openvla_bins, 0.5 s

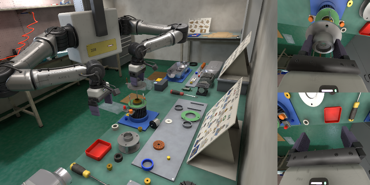R -164 63 800, 8 89 45, -39 44 -81, 94. L -7 -67 1001, 1 86 50, -53 43 -73, 59. Base. Camera 637, -8 -89 -45

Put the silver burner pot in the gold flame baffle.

128 128 128 128 128 128 255 126 143 129 128 125 126 133 128 128 128
